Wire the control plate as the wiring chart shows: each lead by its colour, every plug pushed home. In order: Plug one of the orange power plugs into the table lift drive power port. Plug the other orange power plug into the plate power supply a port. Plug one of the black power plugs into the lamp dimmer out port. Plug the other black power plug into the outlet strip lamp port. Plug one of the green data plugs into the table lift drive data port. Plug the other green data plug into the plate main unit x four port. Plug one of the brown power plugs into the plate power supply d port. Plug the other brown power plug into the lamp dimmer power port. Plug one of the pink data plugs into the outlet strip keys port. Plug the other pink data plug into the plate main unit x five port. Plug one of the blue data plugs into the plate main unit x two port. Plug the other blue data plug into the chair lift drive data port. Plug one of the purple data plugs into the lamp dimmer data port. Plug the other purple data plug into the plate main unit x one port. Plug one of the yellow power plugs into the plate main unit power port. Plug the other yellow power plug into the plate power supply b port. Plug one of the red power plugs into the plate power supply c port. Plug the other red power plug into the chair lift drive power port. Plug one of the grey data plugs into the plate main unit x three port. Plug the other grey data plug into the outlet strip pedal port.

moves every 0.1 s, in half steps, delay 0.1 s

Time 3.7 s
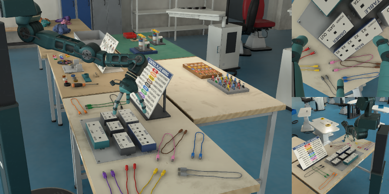C522 R483678648500600500580500559148t500416653i573542653m427542653e434614677

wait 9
R499502504500496502500
R497514523499474506500t500506500i495497500m505497500
R494528547498450512500t500512500i490494500m510494500
R486536566496434517500i490494500m510494500
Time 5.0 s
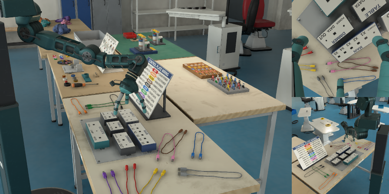C522 R483680651497600500573502569145t500419653i570540653m430540653e434617678

R479532573496428517500t500509500i491495500m509495500
R470530578494426517500t500506500i491495500m509495500
R462526579494426515500t500505500i491495500m509495500
R455522578494426515500t500505500i491495500m509495500
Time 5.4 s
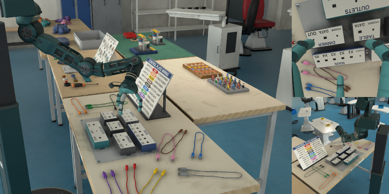C522 R478687667487599491528512595118t500431653i558533653m442533653e426638692

R449520577494426513500t500507500i491495500m509495500
R447516577494424513500t500508500i491495500m510495500
R443514576494426513500t500508500i490494500m510494500
R441512576494426513500t500508500i490494500m510494500
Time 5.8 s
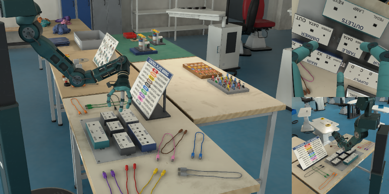C522 R467690682486597479473517595096t500439653i547527653m453527653e410656704

R439512574493426511500t500508500i490494496m510494495
R444508566493434509500t500508499i490494490m510494490
R452506552495444507500t500508499i490494486m510494486
R474504530497468504500t500511496i490494488m510494488
